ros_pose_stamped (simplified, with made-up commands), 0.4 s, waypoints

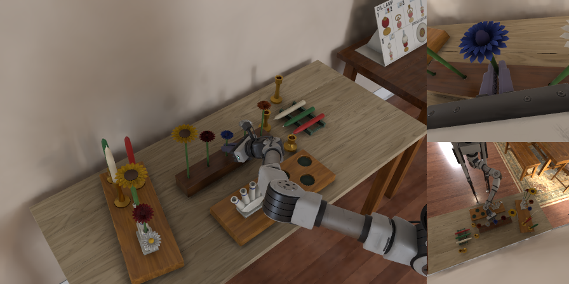R 977 28 97, 83 25 -50, 29 -96 0, 6. Base. Camera 166 688 1202, 56 -42 -72, -61 -80 -1
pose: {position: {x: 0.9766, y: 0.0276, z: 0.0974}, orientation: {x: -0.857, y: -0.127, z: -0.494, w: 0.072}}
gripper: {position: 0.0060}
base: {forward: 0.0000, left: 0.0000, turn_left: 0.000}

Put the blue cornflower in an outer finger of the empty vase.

pose: {position: {x: 0.9767, y: 0.0279, z: 0.1124}, orientation: {x: -0.857, y: -0.127, z: -0.494, w: 0.072}}
gripper: {position: 0.0046}
base: {forward: 0.0000, left: 0.0001, turn_left: 0.000}
